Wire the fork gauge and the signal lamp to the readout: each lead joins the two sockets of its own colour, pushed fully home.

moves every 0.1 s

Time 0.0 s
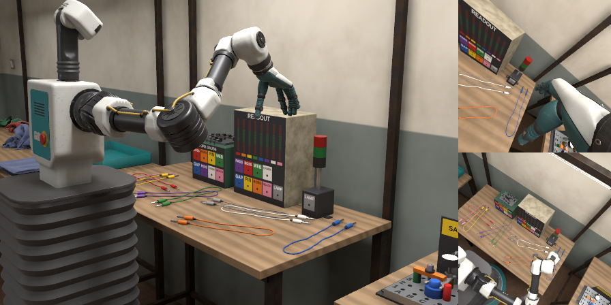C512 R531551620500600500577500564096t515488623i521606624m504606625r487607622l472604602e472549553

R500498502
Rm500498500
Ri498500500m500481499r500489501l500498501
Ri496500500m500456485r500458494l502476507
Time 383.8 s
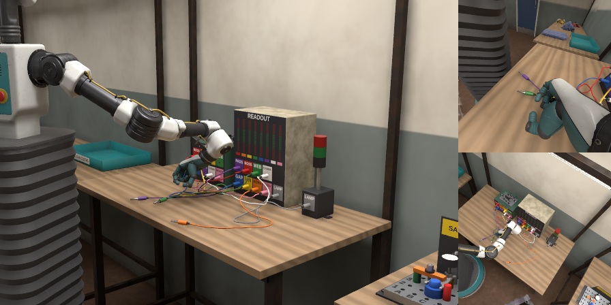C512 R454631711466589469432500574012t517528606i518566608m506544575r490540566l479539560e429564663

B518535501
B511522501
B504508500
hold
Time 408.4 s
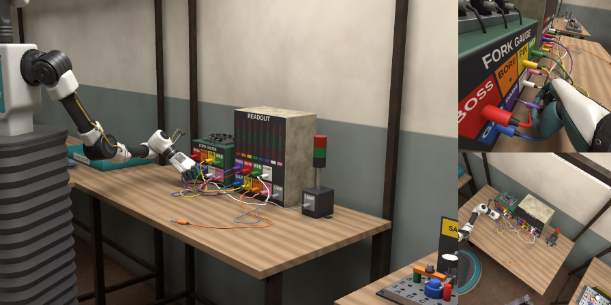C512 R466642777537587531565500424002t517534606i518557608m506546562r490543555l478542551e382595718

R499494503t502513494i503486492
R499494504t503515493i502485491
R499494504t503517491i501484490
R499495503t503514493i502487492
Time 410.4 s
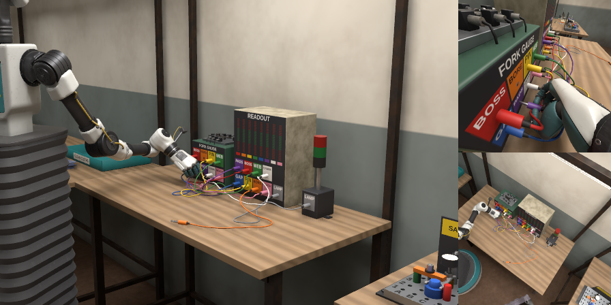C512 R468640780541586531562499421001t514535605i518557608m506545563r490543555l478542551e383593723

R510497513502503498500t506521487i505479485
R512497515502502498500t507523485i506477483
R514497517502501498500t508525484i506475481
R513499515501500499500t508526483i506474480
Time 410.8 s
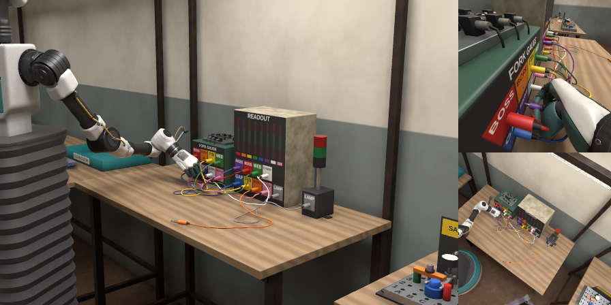C512 R470640782544584531559499419000t512536604i518557608m506545563r490543555l478542551e384590727

R512498515
R514497515
R514497515501499499500
hold
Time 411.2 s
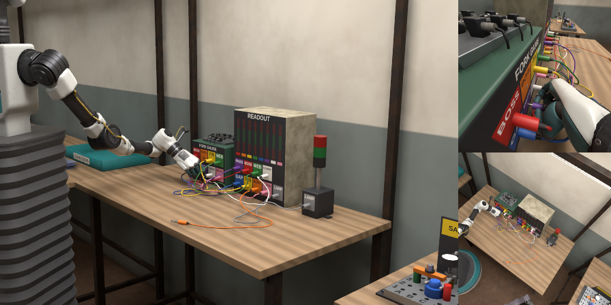C512 R471640783545584531558499419000t509538603i518558608m506545562r490543555l478542551e385588730

hold
hold
R511497513
R513497514
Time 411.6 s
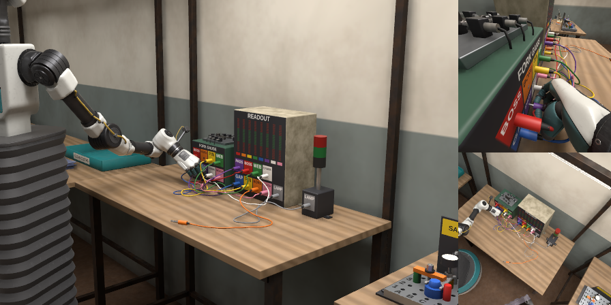C512 R472640784545584531558499419000t509538603i518558608m506545562r490544555l478542551e385588730

hold
hold
hold
R505497507t511521488i506475483m500500501r500499501l500500501
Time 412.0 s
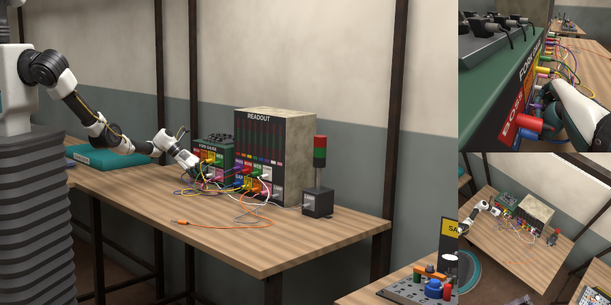C512 R472639784545583531559499419000t509538603i518558608m506545562r490544555l478542551e386587731

R500497501t509510496i503487492m500499505r500498504l501499503
R499498500t506496501i500502498m500499509r500497507l501498507
R499498501t505491503i499508500m500499510l500499505
Rt507490504i499508500m500500509r500499504l500499503
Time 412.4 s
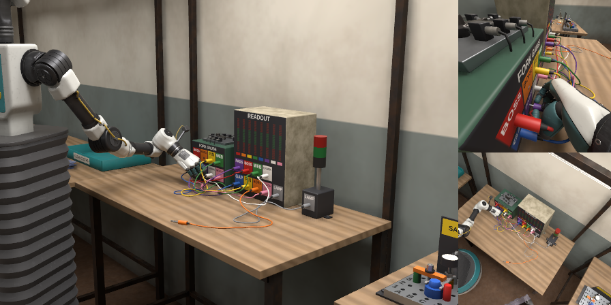C512 R472639784545583532559499419005t514533605i518563607m506543569r490541562l478540557e384590727

Rt506491503m500500508r500500504l500500503
Rt506492502i500502500m500501508r500500503
Rt504492501i500499500m500501506
Ri500499500m499501506r500500502l501500501
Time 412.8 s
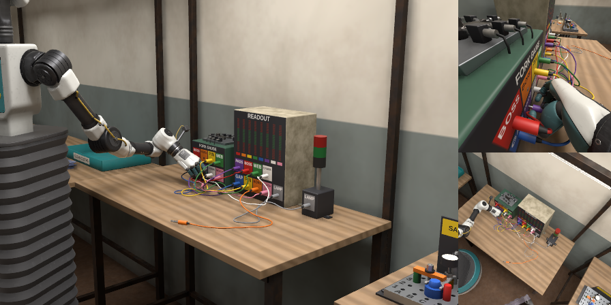C512 R472638783545583532559499420011t519529606i517567608m507543572r490541565l478540559e385590727

Rm499502506
R497502501500500502500t501494501m499502507
R493502498499498504500
R490503494497497505500t500494501
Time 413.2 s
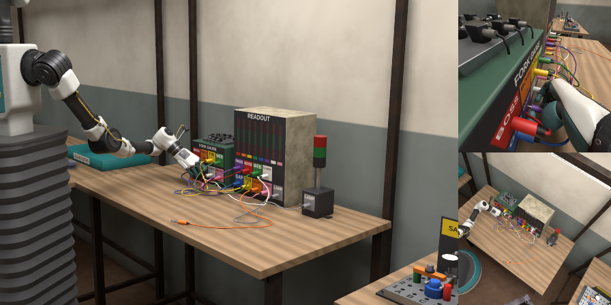C512 R471638782542585533561500421013t521527606i517566608m506544576r490541566l479540560e385591726

R487504492496496506500t498495500
R487503493496496506500
R491502496t496496500
R495501499t496497500m500500497
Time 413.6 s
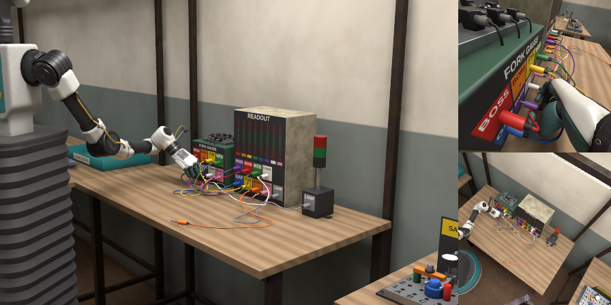C512 R468639780535588531564501423015t519525606i517566608m506544579r490541566l479540560e384593722

Rt497499501
Rt497499501
Rt499501501i501495500m500499498
Rt500503500
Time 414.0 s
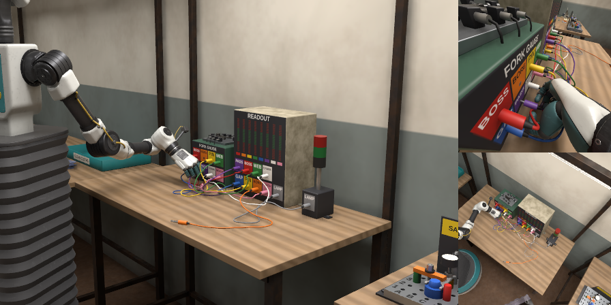C512 R467640780535588531564501423012t517527606i518564608m506544575r490541566l479540560e384593722

Rt500504500i500495500
Rt500504500i500495500
Rt500503500i500495500
Rt500503500i500497500
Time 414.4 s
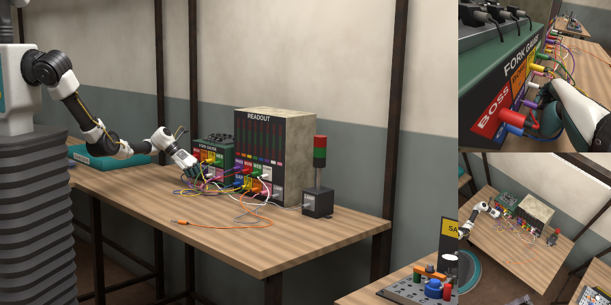C512 R467640780535588530564501423005t517531607i518559609m506543574r490541566l479540560e383593722

Rt500504500i500500499
hold
Rt501504499
Rt501504499
Rt501501499i501498499
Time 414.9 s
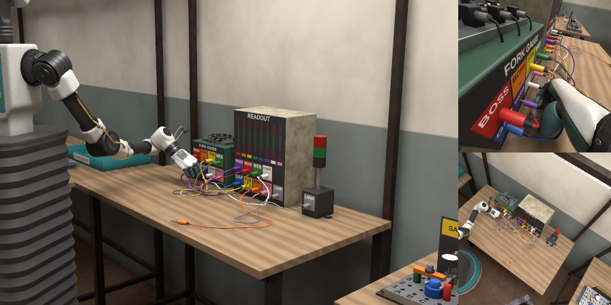C512 R467640780535588530564501423003t517534607i518560608m506543575r490541566l479540560e383593722

Rt502512493i503488493m500500498r500500498l500500498
Rt503522486i504479486m500500497r500500497
Rt504527481i505476482m500500497l500500497
Ri504477483m500500497r500500497
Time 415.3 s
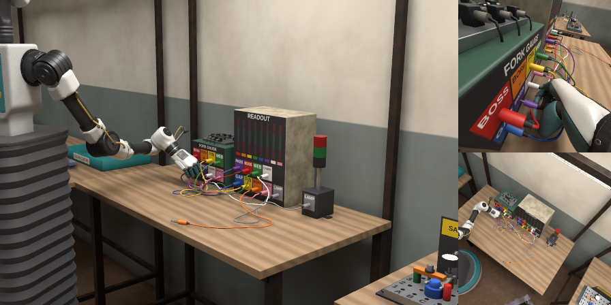C512 R467640780535588530564501423000t517535606i519557606m506544572r490540564l479540558e383593722

Rt504527481m500500497r500500497l501500498
Rm500500497r500500497l501501498
Ri505477484m500500497r500500497l500501498
Rm500500497l500500498
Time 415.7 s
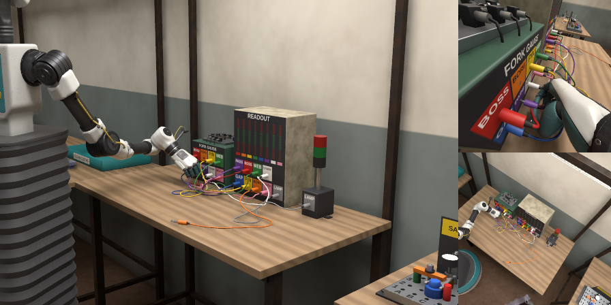C512 R467640780535588530564501423000t517536606i519557606m506544567r490540560l479540554e383593722

Rt505527480m500500497r500500497l500500498
hold
Ri505476483m500500497r499501498l500501498
hold
hold
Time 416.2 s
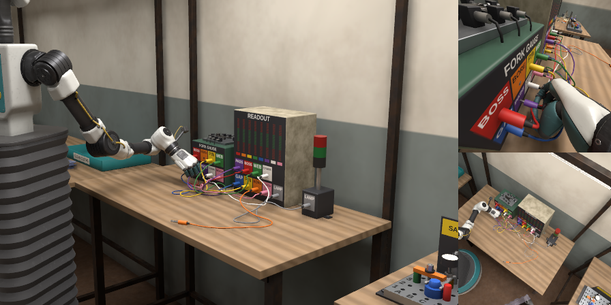C512 R467640780535588530564501423000t516536606i519557607m506544563r490541557l478541552e383593722

Rm500501499r500501499l500501499
hold
R499497499
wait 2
R500498501501501499500
R501498502502501498500
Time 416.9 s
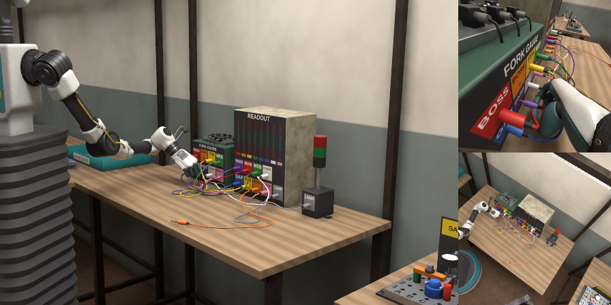C512 R468640780536588530564501423000t516536606i519557607m506545562r490542556l478542551e383593722

R502497504502501497500
R504498505502501497500
R505498507503502497500
R505497508
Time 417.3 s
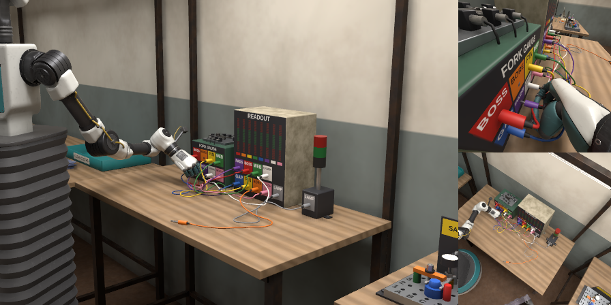C512 R468640780540586532562501421000t515536606i519557607m506545562r490542556l478542551e383593723

R505497508502500498500
hold
hold
R506497509
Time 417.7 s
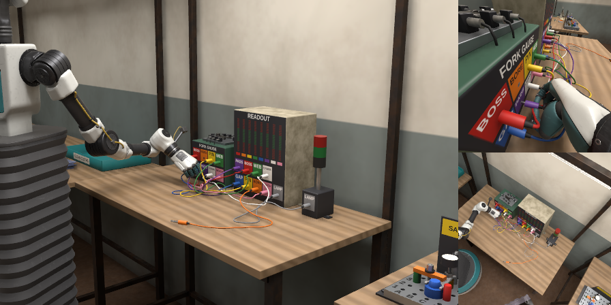C512 R468640780541585533561501421000t514537606i519557607m506545562r490542556l478542551e383593723

R507497510
hold
hold
hold
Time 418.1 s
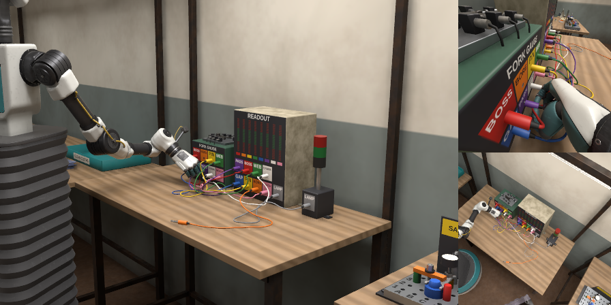C512 R469640782541585533561501421000t515537606i519558607m506545562r490542556l478542551e384592725

hold
R504497506
R505497508
R505497507500500500500
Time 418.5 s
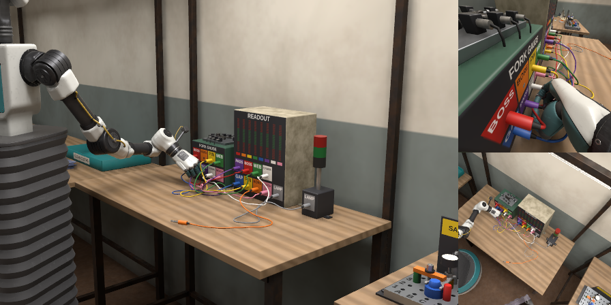C512 R470640782541585533561501421000t514537606i519558607m506545562r490542556l478542551e384591725

hold
hold
R505497508
R506497509
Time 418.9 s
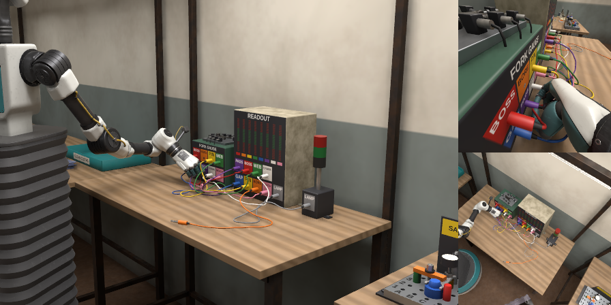C512 R470640782541585533561501421000t514537605i519558607m506545562r490542556l478542551e384591726

hold
hold
R507497510
R508497511
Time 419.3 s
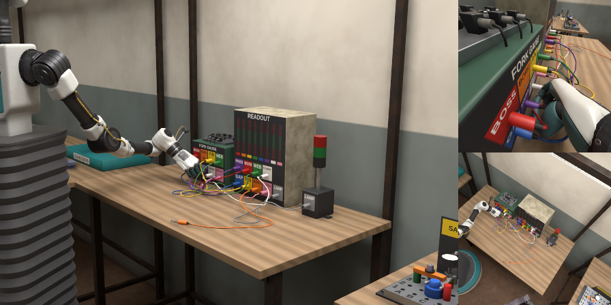C512 R470640783541585532561501420000t514537605i519558607m506545562r490542556l478542551e385590727

hold
hold
R502496505t508525482r500501500
R498496500t507518489i504481488m500500503r500500501l500499501
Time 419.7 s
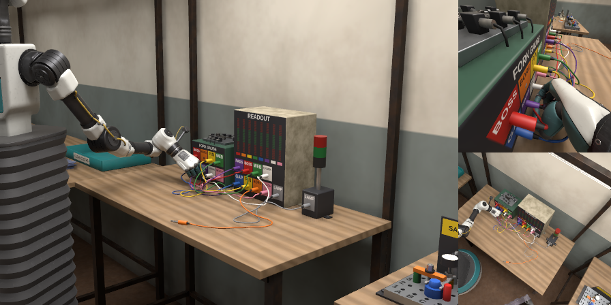C512 R470640783541585533561501421000t513537605i519558607m506545562r490542556l478542551e384590727

R498497500t505504498i501496497m500499506r500499506l501499503
Rt504493501i499507500m500499510l501498507
Rt504491502i499509500m500498506r500499504l501498506
R499497501t503491503i499508501m500499505r500500503
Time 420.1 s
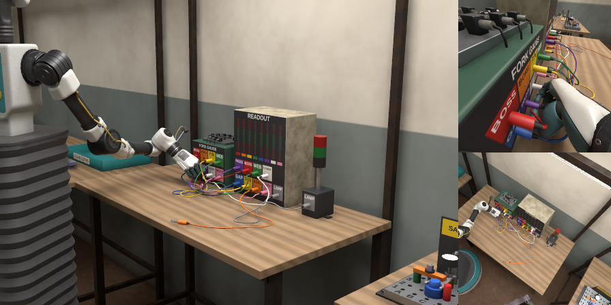C512 R470640783541585533561501421004t516533606i518562607m506543570r490541561l479540556e384592725

Rt502491502i499503501m500500503r500500504l500500502
Rt502492501m500501504r500500505l500500502
R496498501r500500505
R489494495499500501500t501493500m500501504r500500504
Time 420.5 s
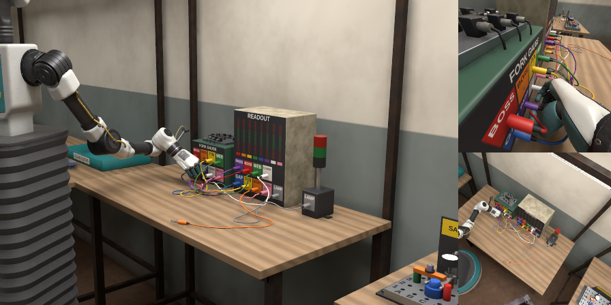C512 R470639782541585533561501421010t518529606i517566608m506543574r490540567l479539560e384592724

R479489487499500502500t501493500m500501503
R467483476497500503500t499493500i500499500m500501500r500500499
R460478468496500505500t499500501m500500498
R459472465495499506500t499504500r500500498
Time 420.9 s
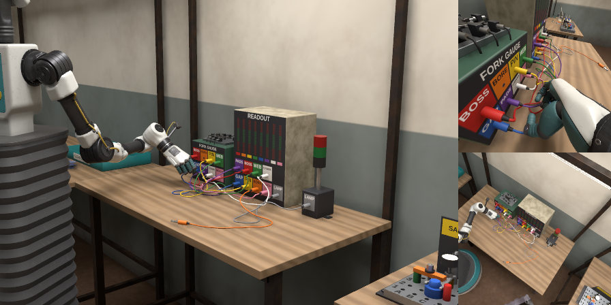C512 R458633773537588530561501421017t518523607i517566608m506544575r490540568l479539560e378598714

R464470466495496508500t499505500r500500498
R477479471495485511500
R490490477495474513500
R500497482494468513500
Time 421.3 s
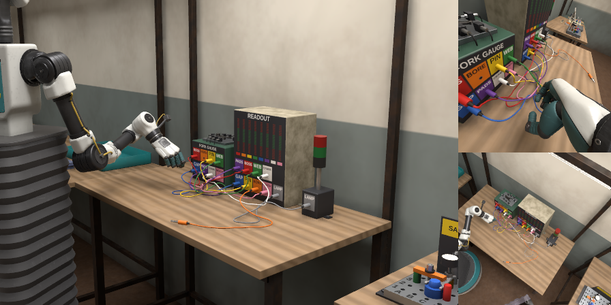C512 R448625761518594529576505435012t518528607i517566608m506543574r490540566l479539560e379601697

R503499486494466512500
R504500487495465511500
R504501487497464511500
R504501487499465510500
